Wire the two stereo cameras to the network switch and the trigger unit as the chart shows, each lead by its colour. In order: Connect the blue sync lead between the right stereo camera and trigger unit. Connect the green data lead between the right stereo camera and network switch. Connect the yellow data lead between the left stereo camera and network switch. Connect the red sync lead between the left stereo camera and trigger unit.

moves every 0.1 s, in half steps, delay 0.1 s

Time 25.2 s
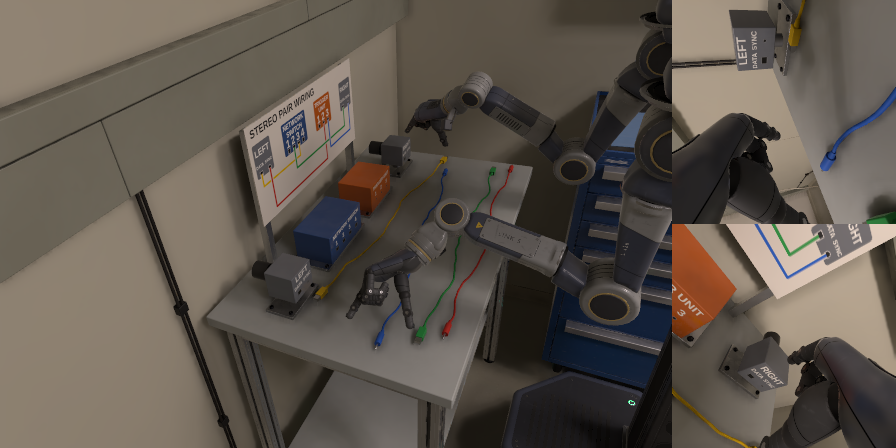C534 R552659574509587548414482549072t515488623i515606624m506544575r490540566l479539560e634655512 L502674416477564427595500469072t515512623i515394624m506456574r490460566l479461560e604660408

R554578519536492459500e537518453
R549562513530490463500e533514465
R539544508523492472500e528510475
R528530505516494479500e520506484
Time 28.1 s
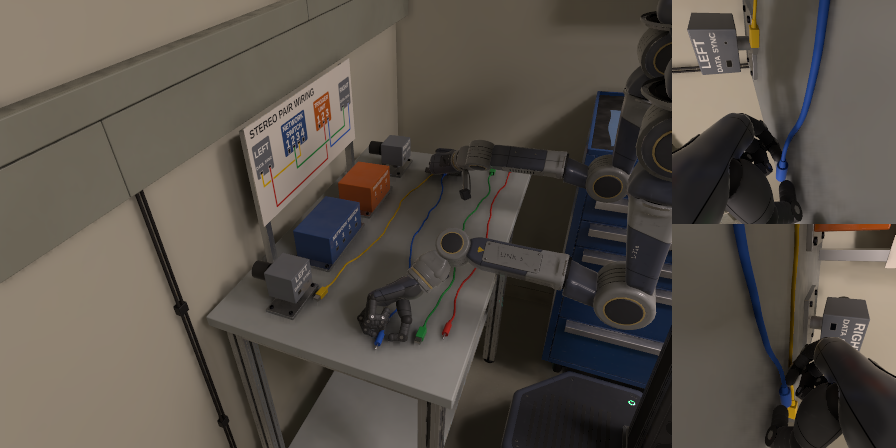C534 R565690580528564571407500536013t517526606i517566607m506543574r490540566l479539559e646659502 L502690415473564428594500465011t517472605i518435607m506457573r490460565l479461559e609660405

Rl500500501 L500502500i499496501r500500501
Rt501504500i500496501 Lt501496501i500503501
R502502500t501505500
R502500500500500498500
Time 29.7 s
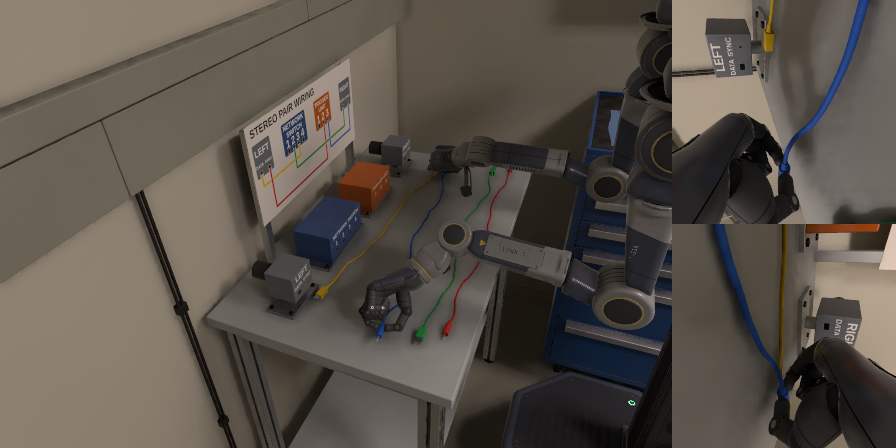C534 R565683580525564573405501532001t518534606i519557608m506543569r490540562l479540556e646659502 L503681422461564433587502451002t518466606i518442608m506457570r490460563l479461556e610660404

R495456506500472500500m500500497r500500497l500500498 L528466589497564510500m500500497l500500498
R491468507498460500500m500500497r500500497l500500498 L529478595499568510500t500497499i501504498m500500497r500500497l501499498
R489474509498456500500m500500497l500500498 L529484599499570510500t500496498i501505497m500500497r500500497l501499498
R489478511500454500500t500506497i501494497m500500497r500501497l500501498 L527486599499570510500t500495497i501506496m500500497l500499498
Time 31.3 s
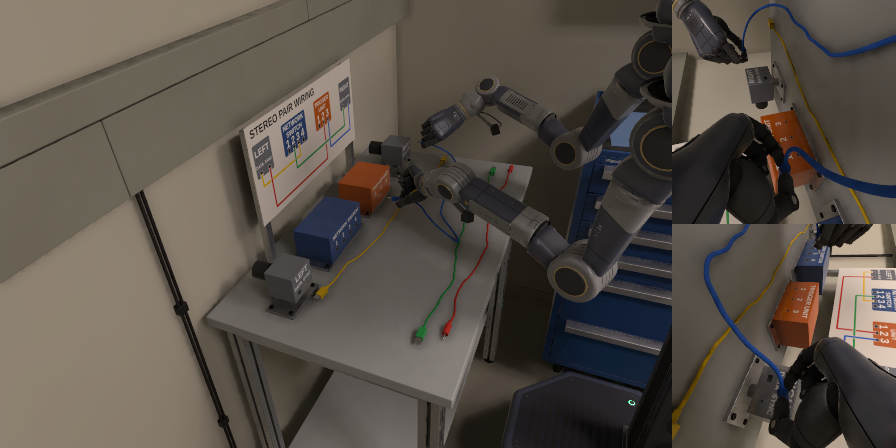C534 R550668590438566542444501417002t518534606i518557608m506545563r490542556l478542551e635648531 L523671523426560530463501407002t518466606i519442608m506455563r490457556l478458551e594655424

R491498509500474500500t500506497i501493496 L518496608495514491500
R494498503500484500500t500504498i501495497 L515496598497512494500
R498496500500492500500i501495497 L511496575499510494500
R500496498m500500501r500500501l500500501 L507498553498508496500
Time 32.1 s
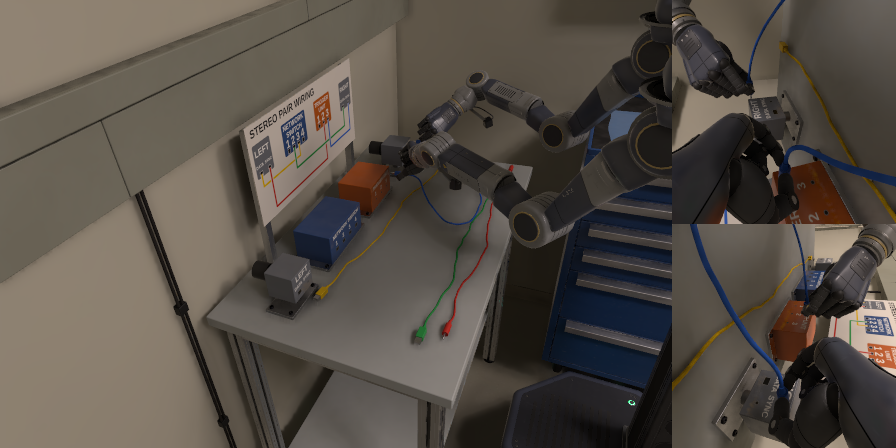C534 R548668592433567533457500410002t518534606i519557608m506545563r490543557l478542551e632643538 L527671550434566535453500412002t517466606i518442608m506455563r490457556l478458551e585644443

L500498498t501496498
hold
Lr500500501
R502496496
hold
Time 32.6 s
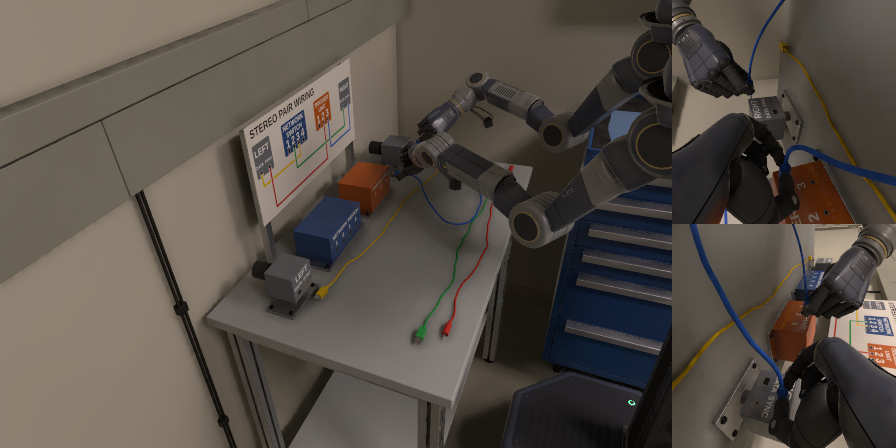C534 R548668592433567533456500410002t518534606i519557608m506545564r490543557l478542551e632643538 L527671550434566535453500412002t518466606i519443608m506455563r490457556l478458551e585644443

hold
hold
R500516496t500505498i501494497 L500516496t500495498m500500501l500500501
R498534496t500508496i501491495 L498536496500502500500t500492496i501508495
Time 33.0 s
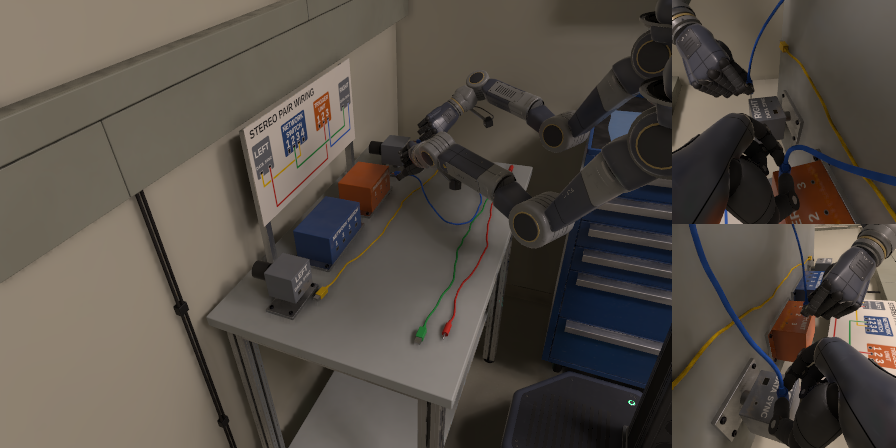C534 R548669592433567533456500410002t518534606i519557608m506545563r490543557l478542551e632643537 L527672550434566535453500412002t518466606i519443608m506455563r490457557l478458551e585644443

R496544496t500509495 L496546496t500491496i501509495
R494544495t500510495i502490494 L496544498t501491496i502510495m500500499r500500499l500500499
R492530497m500500499 L494530499
R490512501500500502500t501510495r500501499l501500499 L490510501
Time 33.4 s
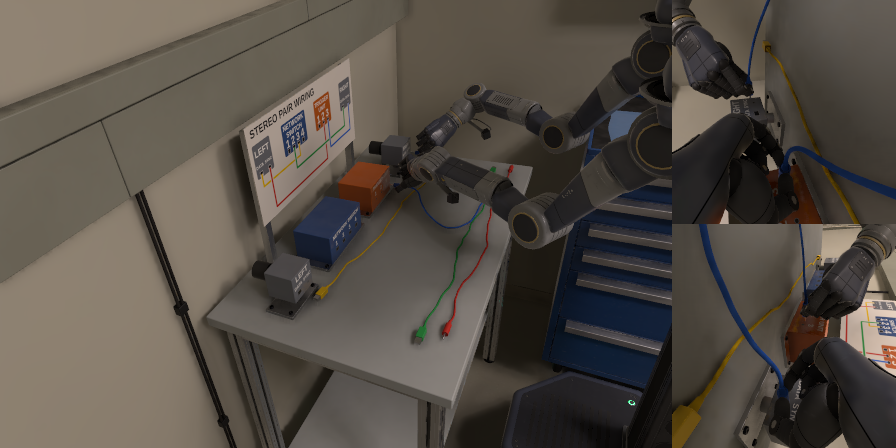C534 R546678591433567533457500410002t517534606i518557608m506545563r490543557l478542551e632643537 L526682550434566536452500412002t517466606i520443608m506455563r490457556l478458551e584644443

R494500501 L492500501
hold
L502498496
hold
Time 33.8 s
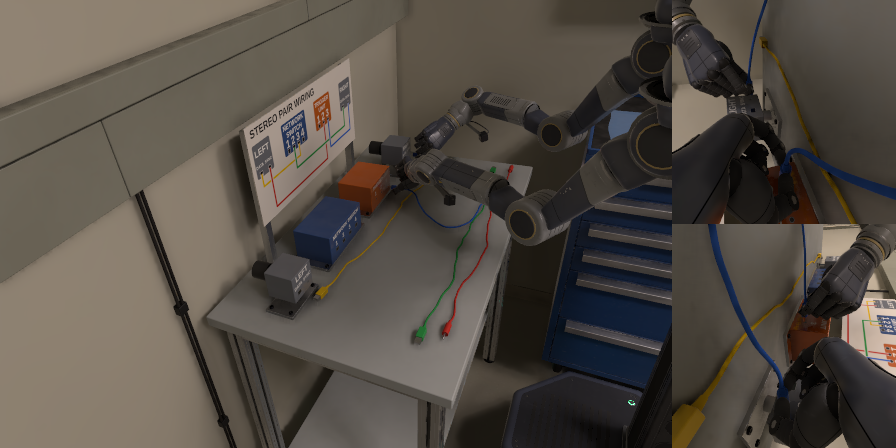C534 R545679592432566532457500410002t517534606i518557608m506545563r490543556l478542551e631642538 L524682550434566536452500412002t517466606i521443608m506455563r490457556l478458551e583643444

hold
R498498498 L502498498
R496498500 L500496500
R496498502502498500500 L496496502
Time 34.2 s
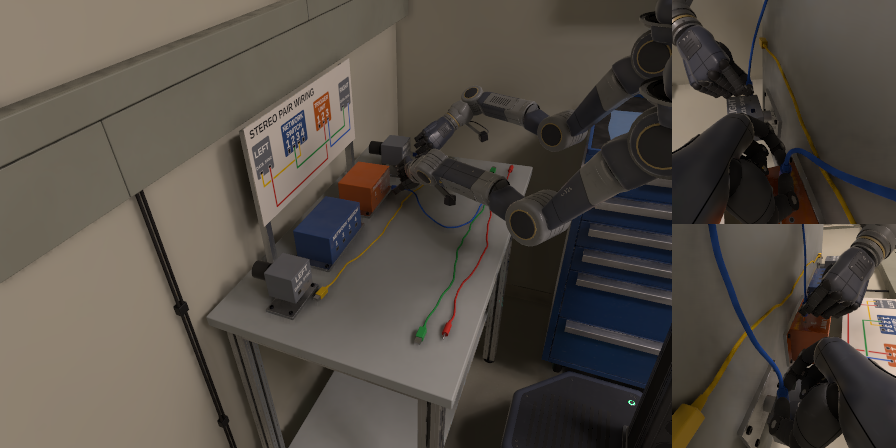C534 R545679592432566532457500410002t517534606i518557608m506545563r490543556l478542551e631642538 L524682550434566536452500412002t517466606i521443608m506455563r490457556l478458551e583643444

R494498501 L494498501
R494498499 L494496499
R494498499 L494496499t502490495i500510493
Rt501512494i503488493 Lt502487494i500512492
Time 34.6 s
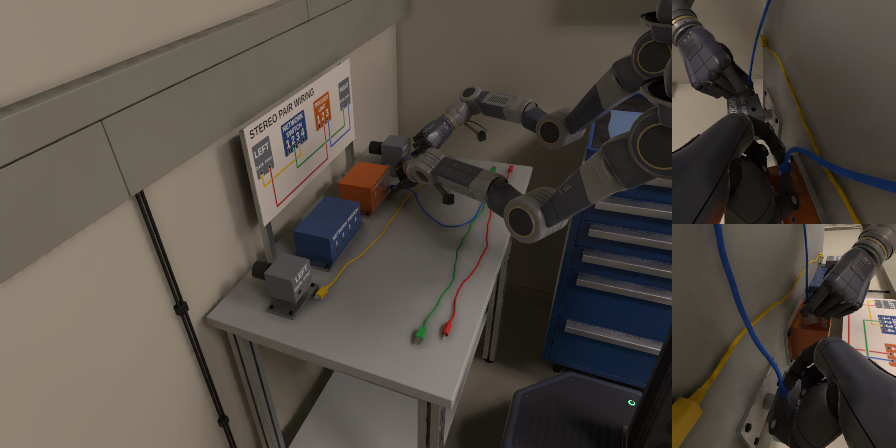C534 R544679593432566532457500410002t518534606i518557608m506545563r490543556l478542551e630641539 L524682551434566536452500412002t518466606i520443608m506455563r490457556l478458551e582641445

Rt501514493i503486492 L494498499t502485493i501514491
R496498498t501516491i503484490 Lt502484492i501515490
Rt501518490i501483489 Lt502482490i499517488
Rt502520488i504481487 Lt503480488i502519486
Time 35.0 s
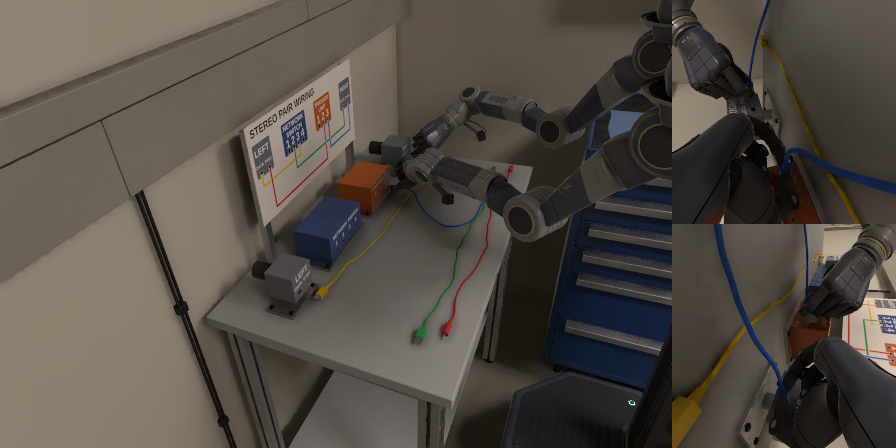C534 R544679593432566532457500410002t518534607i519557609m506545563r490543556l478542551e630641539 L524682551434566536452500412002t518466607i519443608m506455563r490457556l478458551e582641445

Ri504481486 Li504519487
L494496497
L503496494
L511496489
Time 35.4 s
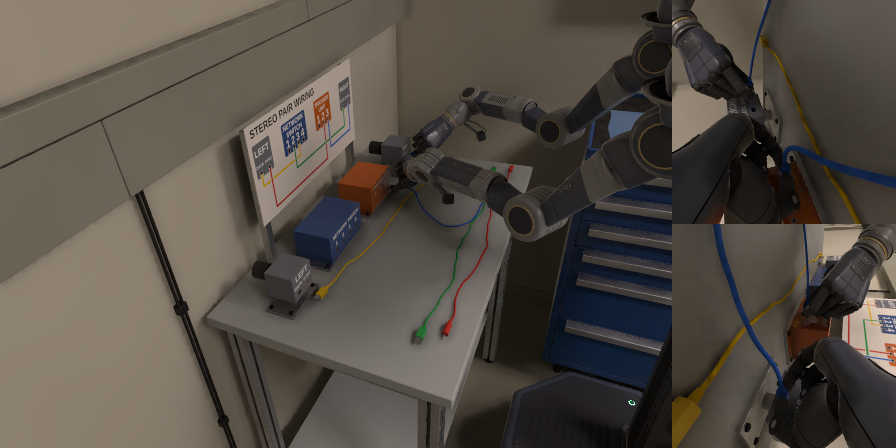C534 R544679593432566532457500410002t518534607i519557608m506545563r490543556l478542551e630641539 L524681551434566536452500412002t518466607i518443608m506455563r490457556l478458551e582642444

L513498491t502481489i504517488
R498496498500500500500 Lt502486492i503514491m500499499r499499499
Lt501490495i502510494l500499499
Lt501491495i502509494
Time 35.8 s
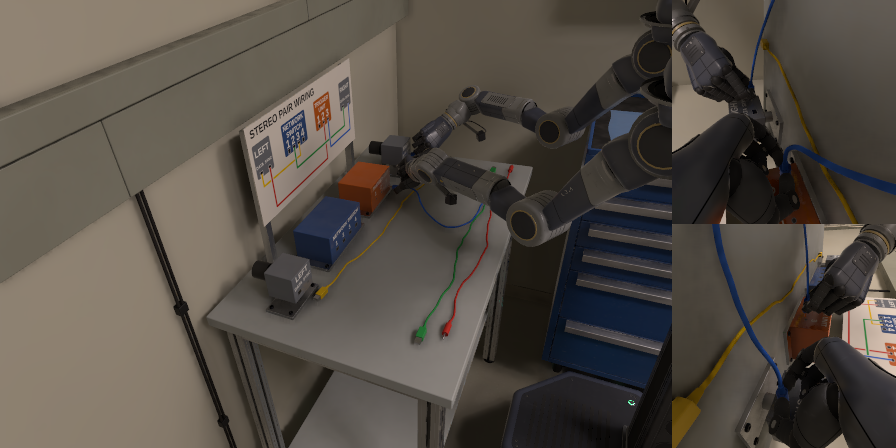C534 R544679593432566532457500410002t518534607i519557608m506545563r490543556l478542551e629641539 L525681550434566536452500412002t518466607i518443608m506454562r490456555l478458550e583643443

Ll501500500
hold
L500496496
hold
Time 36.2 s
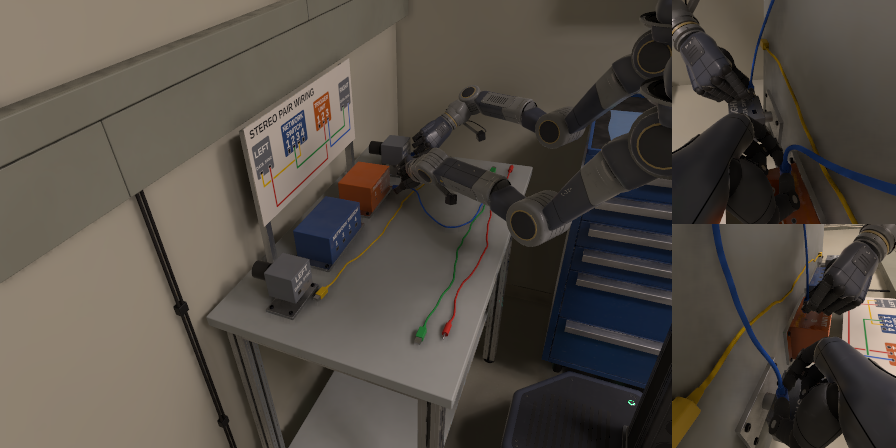C534 R544679593432566532457500410002t518534607i519557609m506545563r490543556l478542551e630641539 L525681550434566536452500412002t518466606i519443608m506454562r489456555l478458550e583643443

L500498496
hold
hold
L496498500
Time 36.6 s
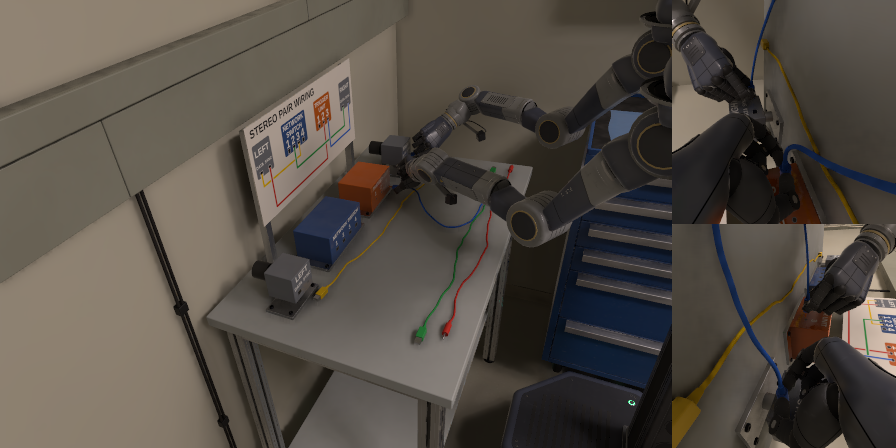C534 R544679593432566532457500410002t518534607i519557609m506545563r490543556l478542551e630641539 L525681550434566536452500412002t518466606i519443608m506454562r489456555l478458550e583643443

L492500501502500502500
L492498501
L494498501
L492498501
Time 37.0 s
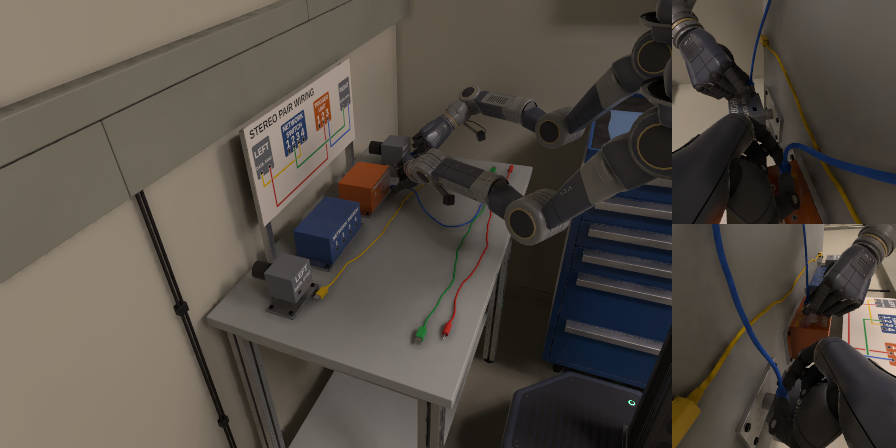C534 R544679593432566532457500410002t518534607i519557609m506545563r490543556l478542551e630641539 L523681551433565536452500412002t518466606i519443608m506454562r489456555l478458550e582642444

L492498499
hold
L496498498t501489495i502511493m500501501r500501500
R498498498 Lt501487494i503513492
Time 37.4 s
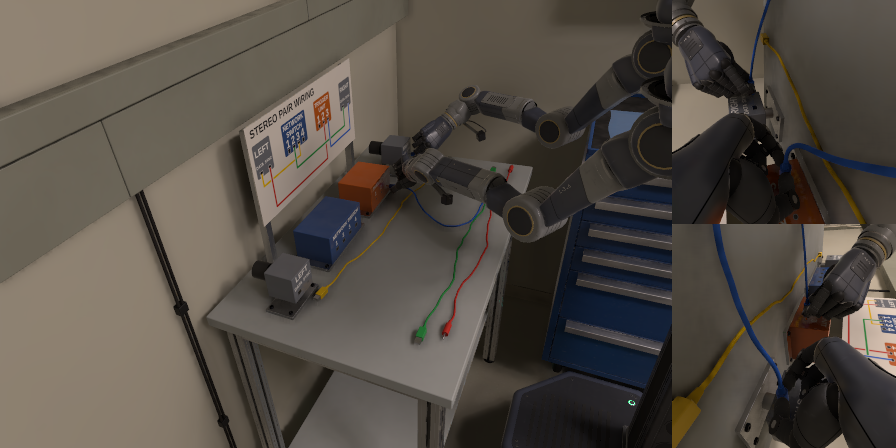C534 R544679593432566532457500410002t518534607i519557609m506545563r490543556l478542551e630641539 L523681551434565536452500412002t518466606i518443608m506455562r489456555l478458550e581641445

Lt501485493i503515491
Lt502482490i504517488
R494498499 L494498497t502481489i505519487
R492498501 L490498499i504519487
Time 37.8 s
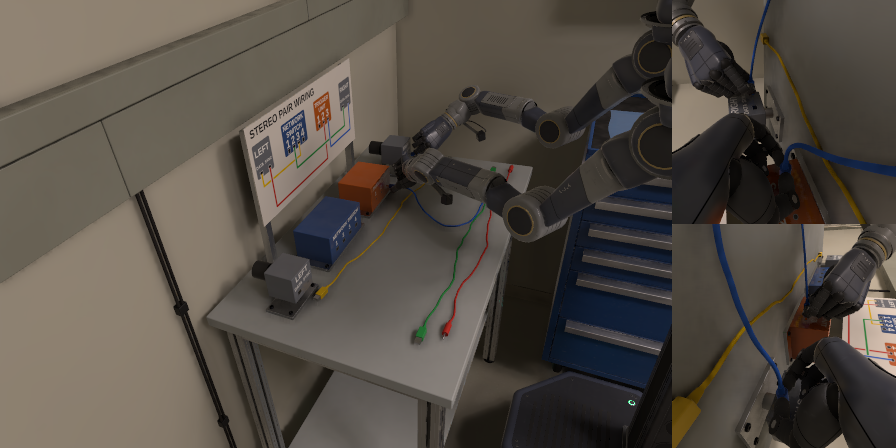C534 R543679593432566532457500410002t518534607i519557609m506545563r490543556l478542551e629640539 L522681551434565536452500412001t518466606i518443608m506455563r490457555l478458550e581641445

R490498501 L488498501
R490498501 L488496501
R492496501 L490496499
hold
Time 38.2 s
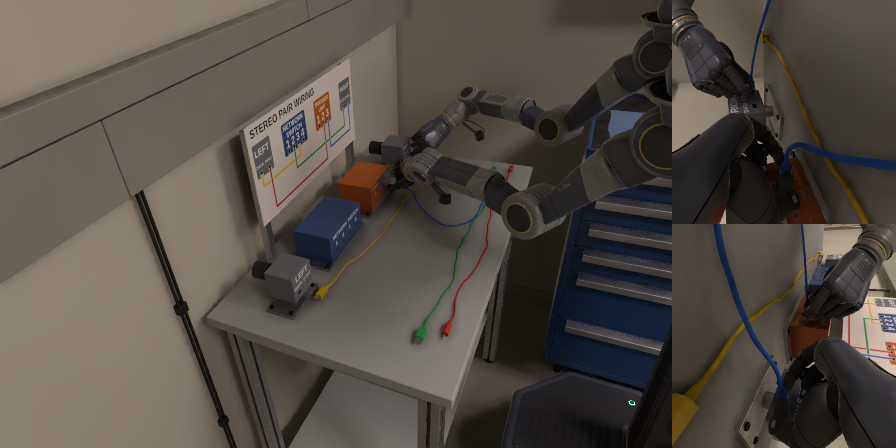C534 R543679593432566532457500410002t518534607i519557608m506545563r490543556l478542551e629639540 L522681552434566536452500412001t519466606i519443608m506455563r490457555l478458550e580640446

hold
R498498498t501516491i503485490 L496498496t501485492i503515490
R502498496t500506497i501494497 L501498494t500495498i501506497
R502498496t500499500i500501500 Lt500501500i500499500
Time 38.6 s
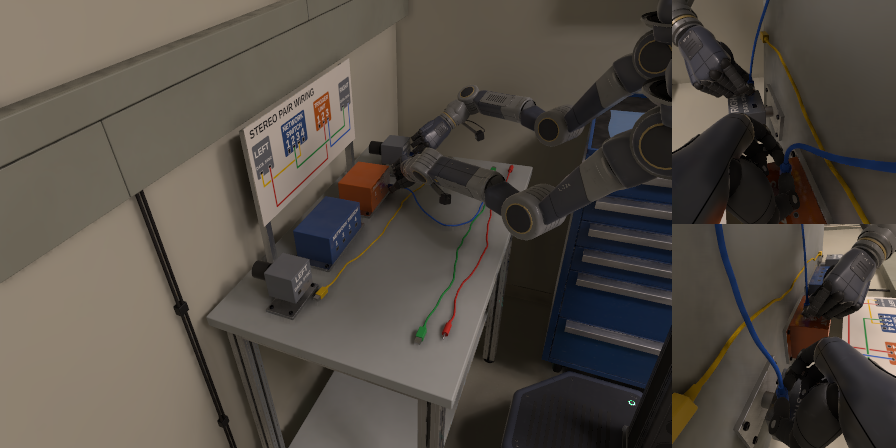C534 R543679593432566532457500410002t518534607i518557608m506545563r490543556l478542551e629640540 L522681552434565536452500412002t518466606i518443608m506455563r490457555l478458550e581641445

R505498494t500497500i500502500 L503498494t500502500i500498500
R515500491502502502500t500496502i500504500 L513500489500496502500t501504501i500496500
R523502490502504504500t500495501i500504500 L523504486502494504500t501504500i500497500
R519500494502504502500t500498500i499505500m500499502r500499501l500499501 L519504490t500502500
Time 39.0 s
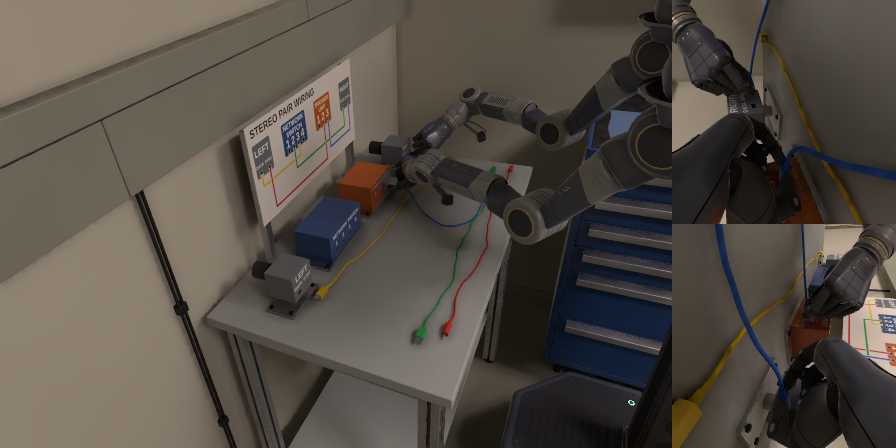C534 R545679592432565534456500410008t518530608i519560609m506545563r490543556l478542551e631643537 L524682550432564535454500411007t519469607i519439608m506455563r490457555l478458550e584644443

Rt500501499m500499505r500500503 Li499497500m500501504r500501504l501502502
R500498498500500500500t500502499i499502499m500500506r500499505l500499504 Li499498500m500502507l501502505
Rm500500506r500497505l501497505 Lt499500500m500501509r500502507l500501504
R500498496m500500506r500498506l501498506 Lr500501503l499499504
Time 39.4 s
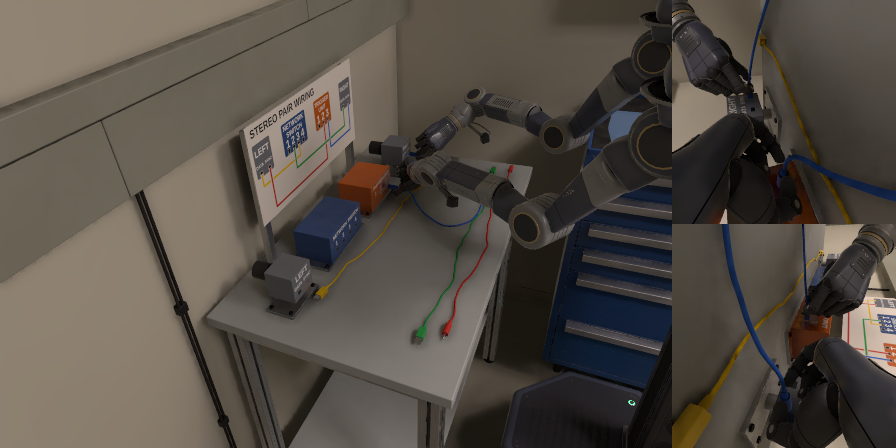C534 R546679593432565534455500411009t518530607i518564608m506545569r490542561l478540554e632644536 L525682550431564535455500411008t518470607i518437608m506457569r490459560l479460554e584644442

Rm500499505r500500503 Lm500499504r500500502l500501504
Rt500505500i501495500m500499504r500500504l500500503 L502496496t500495500i501505500m500499503r500501504l501501504
L504496496m500500502l501501503
R500500498i501495500m500500501 Li501506500
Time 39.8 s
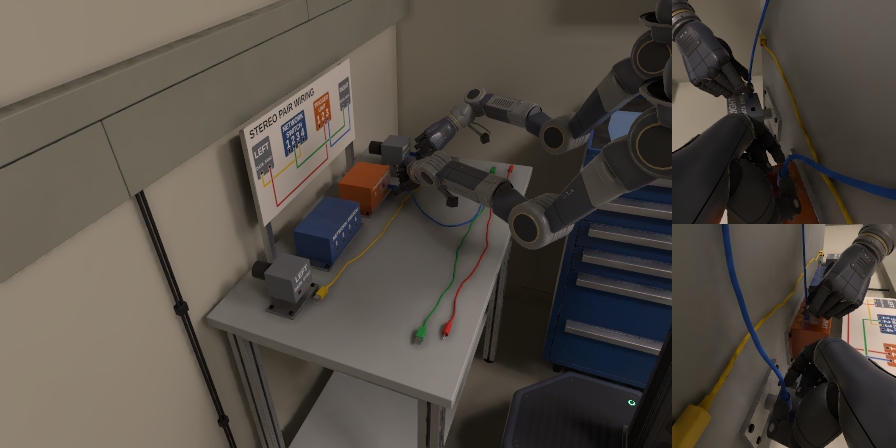C534 R546679592432565534455500411003t518534607i518561608m506543574r490541566l478539559e632644536 L525682550431564535455500411003t518466607i518440608m506456574r490460565l478461559e584644442

Ri500495500 L502498496i500504500r500500501
hold
Rt500501500 Lt500499500
R500496498t500499500i500499500 L498496498t500498500
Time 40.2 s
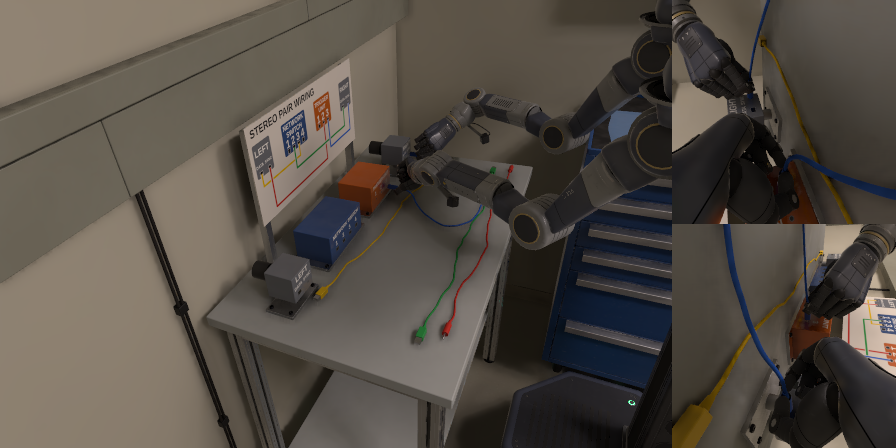C534 R546680592432565534455500411000t518535607i518557608m506543574r490540566l478539559e632644536 L525682550431564535455500411000t518464607i518444608m506457574r490460566l478461559e584644442

R496496500t500503497i501495497m500500499r500500499 L494496501t500501499i501502499
R490496501t500505496i501493496m500500497r500500497l501501497 L490498503t500497497i501505497m500500498r500500499l501500499
R486496503t500506496 L486496505t500494497i501508496m500500497r500500497l501500497
R481496506t500507497i502492497m500500497r500500497 L481496506t500492496i501508496m500500497
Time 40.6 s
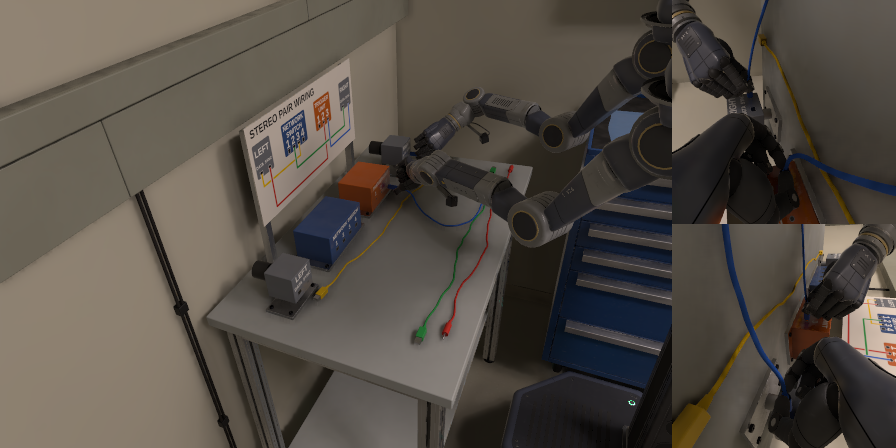C534 R545679592432565534455500411000t519535605i519555606m506543572r490540563l479539557e631643537 L524682550432564535454500411000t519464605i519445607m507457572r490460564l479461558e583643444

R479496508t500508497i502492497m500500497r500500497l501500498 L477496506i502509496m500500497r500500497
R477496510t500509496i502491496m500500497l500500498 L475496508m500500497r500500497l501500498
R477498510t499510496i500491496m500500497r500500497l500500498 L475496508i501508497m500500497l501500498
R481498506m500500497r500500497l500500498 L480498504t499492497m500500497r500500497l500500498
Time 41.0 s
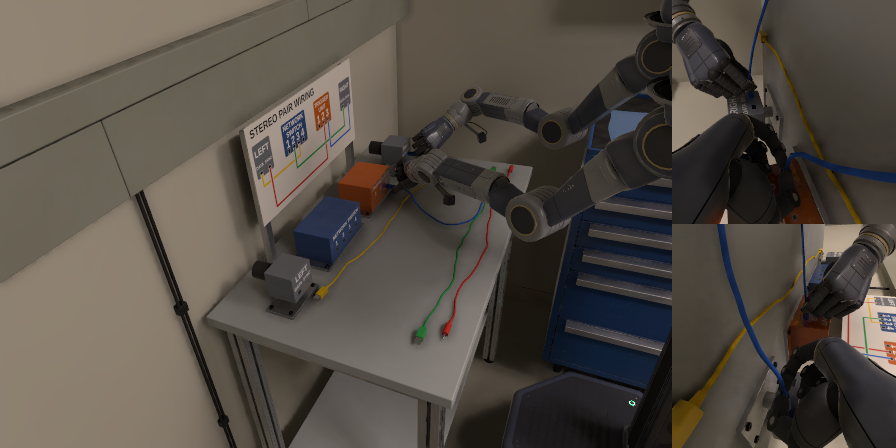C534 R544679593432565534455500411000t521536604i522554607m506543568r490540561l479540554e629641539 L523682551432564535454500411000t519464605i521446607m507457569r490460561l479461555e582641445

R483496506t498509497m500500497l500501498 Lm500500497r500499497l500500498
Rm500500497r500501497l500501498 L480498504
Rm500500497 Lt500493497m500500497r500499498l500499498
Rt499508497i502492497m500501498l500501499
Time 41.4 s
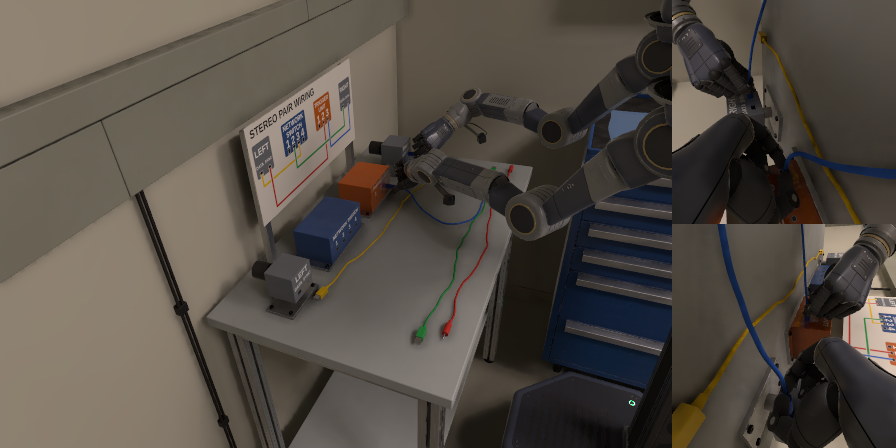C534 R544680593432565534456500410000t520536605i519554606m507543564r490541557l478540552e629641539 L523682551432564535454499411000t519465605i519446607m507457566r490459558l479460553e582641445

R487492507t499507498i501494498m500501500 L484496501t500496499i501504499m500500499
R500494502t498502500i500501500m500500504r500500503l500500502 L494496495t500500501i500501500m500500502r500500501l500501501
R504496498t497495502i498507501m500500506r499501505l500499503 L499498492t500502500i500499500m500500502
R502494496t498493501i499510501m500500506r500499507l501498507 L499498492t500504500i499497500
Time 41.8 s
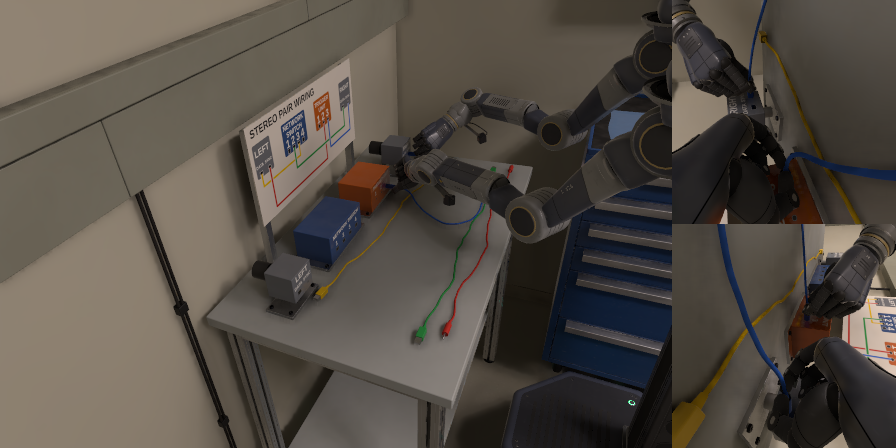C534 R544680593432565534455500411000t520536605i520556606m507544567r490541560l478541553e630642537 L523682551432564535454500411000t519465605i519445607m507457566r490459558l478461553e583642444

R507488493t497492502i498511502m500500506 L505492490t500505500i499496500
R517480490t497493502i498506501m500500505r500500502 L515482487t500505500i499492500m500500502r500500502l501500502
R530472483t499498501i499501500r500500502l500500502 L530472483t499503501i499492501m500501503r500501503l500500503
R540462478 L542460478t499501501i499495501m500500506r500502503l500500503
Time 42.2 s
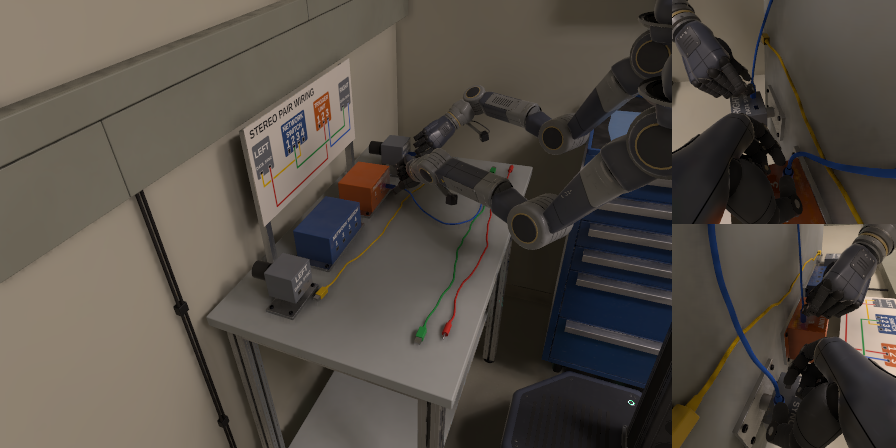C534 R547676591432565534455500411012t517528607i518565608m507544574r490541564l479539559e633645535 L526679549431564535455500411008t518470605i518437607m507457568r490460560l479461555e585645441

R542462478t500502500 L542462478m500500505r500501503l500500503
R532470483 L532470483m500499504
R517482490 L517482490r500500502l501500502
R507492495 L507494495m500500502r500500502l501500502
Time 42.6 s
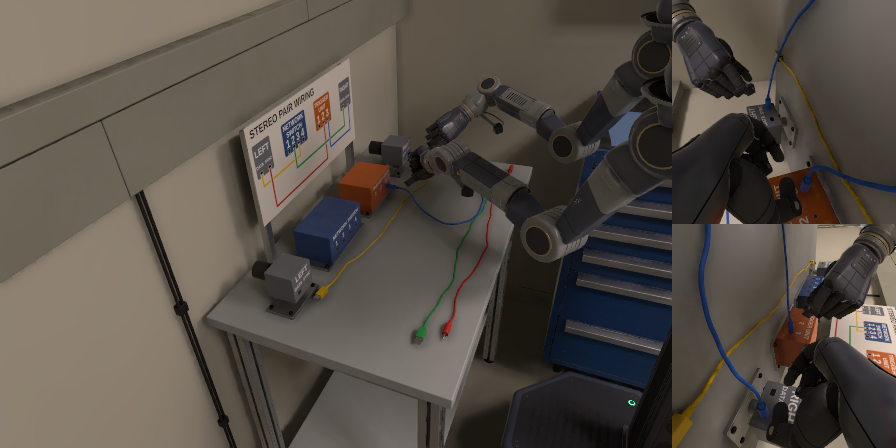C534 R555669588432565535455500411010t517530607i518565608m507544574r490540566l479539560e637648531 L533672545431564535454500411009t518470606i517435608m507457573r490461563l478461558e589649437

hold
L500498498r500499501l500500501
Lr500499501
Lt500501502i500499502
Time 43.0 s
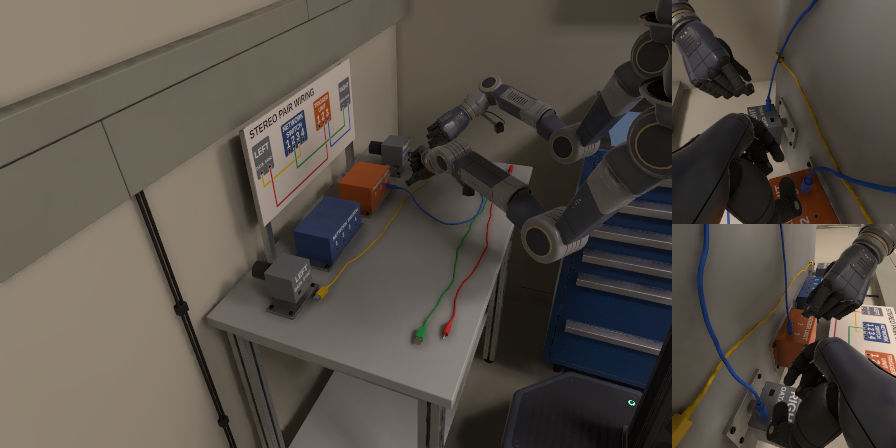C534 R555669588432565534455500411010t517530607i518565608m507544574r490540566l479539560e637649531 L533672545431564535455500411009t518470606i517435608m507457574r490460565l479461560e589649437

Lt500507510i498491511
Lt501520517i497476517
Lt501533515i498467513
Lt500531508i500473505
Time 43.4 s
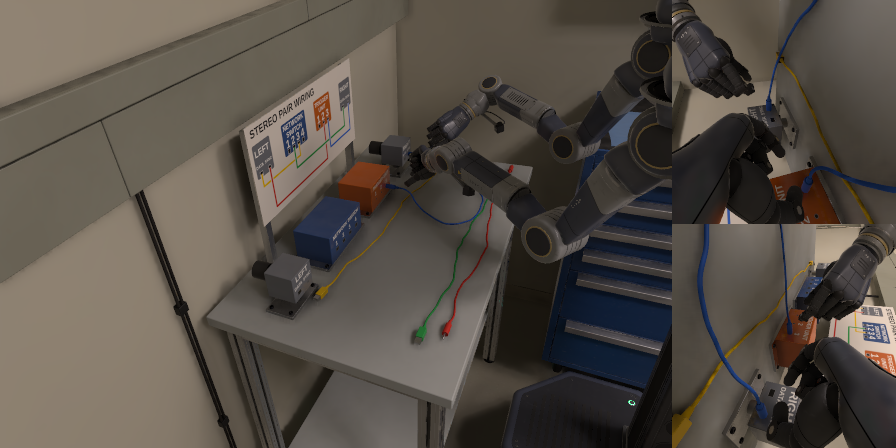C534 R555669588432565534455500411010t517530607i518565608m507544574r490540566l479539560e637649531 L533672545431564535455500411041t518490623i514411625m507457574r490460566l479461560e589649437

Lt498522500
Lt497510498i501494498
Lt497505499
hold
